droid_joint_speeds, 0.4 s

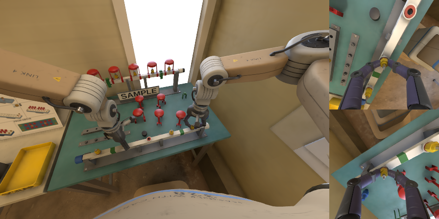R joints 101 24 -112 103 -71 6 103, 379 -201 105, -1 1 -100, 43 90 0, 13, tips 0 -15 145, 0 14 146. L joints 113 9 -127 113 -51 9 -136, 334 141 105, 0 0 -100, -82 -57 0, 12, tips 0 15 145, 0 -14 146. Torso joints 540. Base. Camera 97 -12 587, 65 -10 -75, -15 -99 0

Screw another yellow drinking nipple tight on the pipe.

[0.01, 0.00, 0.00, 0.01, 0.00, 0.00, 0.01, 0.81, 0.000, -0.044, 0.012, 0.000, 0.058, 0.019, 0.01, 0.00, 0.00, 0.01, 0.00, 0.01, 0.00, 0.81, 0.000, 0.046, 0.012, 0.000, -0.061, 0.019, 0.000, 0.000, 0.000, 0.000]
